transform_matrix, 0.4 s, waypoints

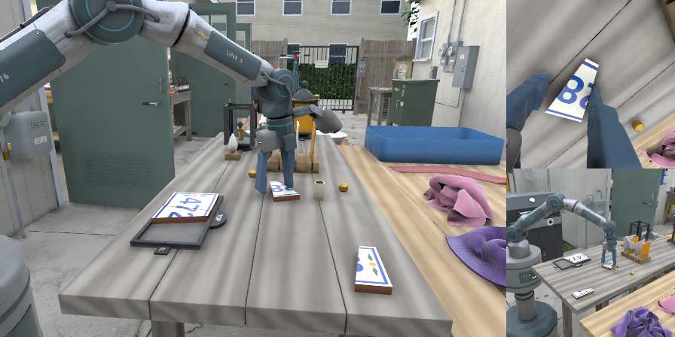R 629 408 25, 14 7 -99, 87 47 16, 65. Base. Camera 586 -411 310, -5 96 -29, 100 5 0
matrix: -0.470 0.871 0.143 0.629 0.882 0.465 0.070 0.408 -0.006 0.159 -0.987 0.025; gripper: 0.065
base: 0.000 0.000 0.000

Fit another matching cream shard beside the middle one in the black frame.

matrix: -0.471 0.870 0.144 0.630 0.882 0.466 0.071 0.407 -0.005 0.160 -0.987 0.022
